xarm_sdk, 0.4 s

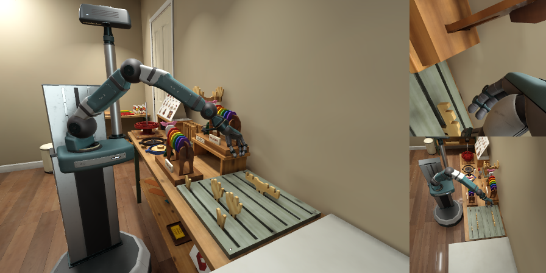R 511 542 949, 49 -6 -87, 9 100 -1, 24, tips 15 28 125, 24 66 126, 6 67 125. Base. Camera 1074 -106 1254, -75 60 -26, 62 79 3
arm.set_servo_cartesian([511.3, 542.4, 948.8, -179.3, 29.3, 174.9])
arm.set_gripper_position(208)
arm.move_thumb(14.6, 27.6, 124.7)
arm.move_index(24.1, 65.8, 125.6)
arm.move_middle(6.5, 66.5, 125.4)
base.move(0.0, 0.0, 0.0)

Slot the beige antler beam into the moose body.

arm.set_servo_cartesian([596.5, 569.6, 919.5, -179.8, 30.2, 171.3])
arm.set_gripper_position(212)
arm.move_thumb(14.7, 27.4, 124.7)
arm.move_middle(6.4, 66.8, 125.4)
